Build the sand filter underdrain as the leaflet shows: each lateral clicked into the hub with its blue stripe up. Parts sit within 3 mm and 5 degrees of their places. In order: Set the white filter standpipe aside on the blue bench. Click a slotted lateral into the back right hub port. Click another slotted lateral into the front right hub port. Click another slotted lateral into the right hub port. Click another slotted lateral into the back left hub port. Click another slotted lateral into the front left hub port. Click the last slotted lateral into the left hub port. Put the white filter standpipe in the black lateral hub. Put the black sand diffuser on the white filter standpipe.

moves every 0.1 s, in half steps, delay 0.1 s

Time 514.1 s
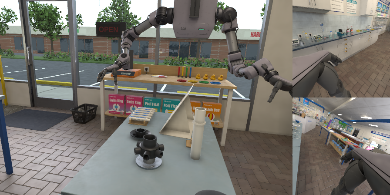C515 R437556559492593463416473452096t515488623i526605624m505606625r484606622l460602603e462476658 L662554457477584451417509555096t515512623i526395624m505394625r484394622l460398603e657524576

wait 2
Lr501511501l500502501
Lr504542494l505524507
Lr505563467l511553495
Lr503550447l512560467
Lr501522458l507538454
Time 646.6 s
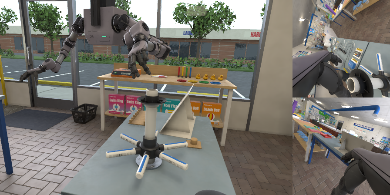C515 R266574623482593467406473478096t515488623i526605624m505606625r484606622l460602603e318493710 L495526444540589478546501589096t515512623i526395624m505394626r489460566l473462560e523502546

hold
hold
hold
hold
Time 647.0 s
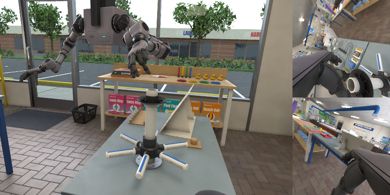C515 R266574623482593467406473478096t515488623i526605624m505606625r484606622l460602603e318493710 L494526444540589479546500589096t515512623i526395624m505394626r489460566l473462560e522502546

hold
hold
hold
hold
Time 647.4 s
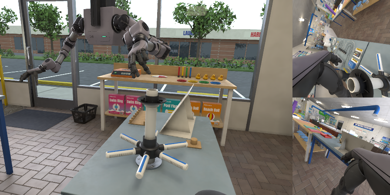C515 R266574623482593467406473478096t515488623i526605624m505606625r484606622l460602603e318493710 L495526444540589479546500589096t515512623i526395624m505394626r489460566l473462560e522502546

hold
hold
hold
hold
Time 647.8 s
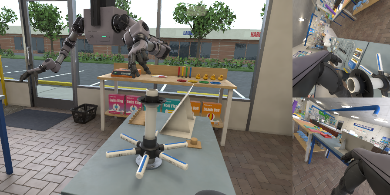C515 R266574623482593467406473478096t515488623i526605624m505606625r484606622l460602603e318493710 L495526444540589479546500589096t515512623i526395624m505394626r489460566l473462560e522502546

done
